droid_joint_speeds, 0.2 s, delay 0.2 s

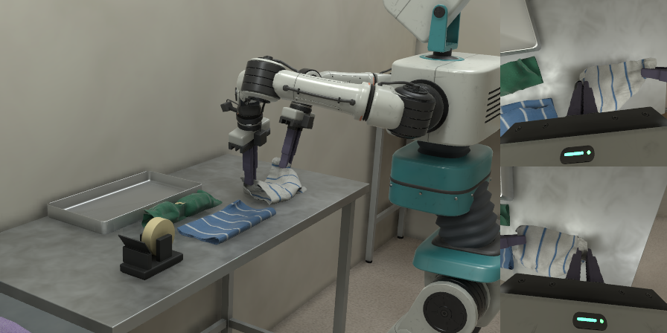R joints 77 35 -77 88 -97 80 51, 542 -124 871, 11 24 -97, 1 -97 -24, 11. L joints 100 24 -113 83 -74 59 52, 544 62 871, 10 -24 -97, -5 -97 24, 3. Torso joints 334. Base. Camera -444 1627 1446, 51 -81 -28, -84 -54 3

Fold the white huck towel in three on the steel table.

[-0.01, -0.10, -0.02, -0.21, 0.02, 0.02, -0.07, 0.96, -0.08, -0.12, 0.02, -0.26, 0.08, 0.10, -0.11, 1.00, 0.000, 0.000, 0.000, 0.00]
